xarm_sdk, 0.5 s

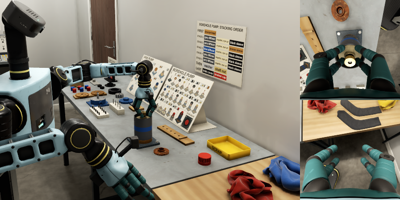R 476 -329 240, 60 22 -77, 34 -94 0, 56, tips 19 -36 131, 19 36 131, -19 36 131, -19 -36 131. L 421 465 158, 0 -1 -100, -90 -43 0, 21, tips 19 18 131, 19 -19 131, -19 -19 131, -19 20 131. Base. Camera 549 -1050 708, -6 95 -30, 100 7 0
right.set_servo_cartesian([476.5, -329.0, 240.2, -179.8, -39.9, 19.7])
right.set_gripper_position(430)
right.move_thumb(18.6, -36.5, 130.8)
right.move_index(18.6, 36.2, 131.1)
right.move_middle(-18.6, 36.0, 131.1)
right.move_ring(-18.6, -36.4, 131.1)
left.set_servo_cartesian([421.4, 464.5, 158.4, 179.9, -0.4, -64.3])
left.set_gripper_position(161)
left.move_thumb(18.6, 18.3, 130.9)
left.move_index(18.6, -19.1, 131.0)
left.move_middle(-18.6, -19.4, 131.3)
left.move_ring(-18.6, 19.7, 131.3)
base.move(0.0, 0.0, 0.0)

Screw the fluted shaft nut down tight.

right.set_servo_cartesian([476.4, -329.0, 240.2, -179.8, -39.9, 19.7])
right.set_gripper_position(434)
right.move_thumb(18.6, -36.7, 130.8)
right.move_index(18.6, 36.9, 130.8)
right.move_middle(-18.6, 36.9, 130.9)
right.move_ring(-18.6, -36.1, 131.3)
left.set_servo_cartesian([420.5, 463.6, 158.8, 180.0, 0.1, -68.1])
left.set_gripper_position(160)
left.move_index(18.6, -19.2, 131.1)
left.move_middle(-18.6, 7.6, 118.3)
left.move_ring(-18.6, -8.3, 118.3)
